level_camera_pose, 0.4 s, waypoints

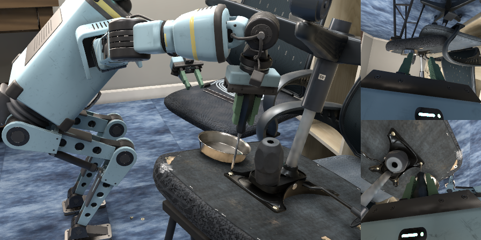R 152 409 836, -10 99 2, -99 -10 -11, 26. L 57 521 1331, 29 50 -82, 94 0 34, 40. Camera 1227, 1 44 90, 100 -1 0
R538602459490599502401490489026 L514630583529550418594500534040

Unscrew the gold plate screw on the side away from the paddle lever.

R537602460489599503429490570000 L514630583530549419594500535040
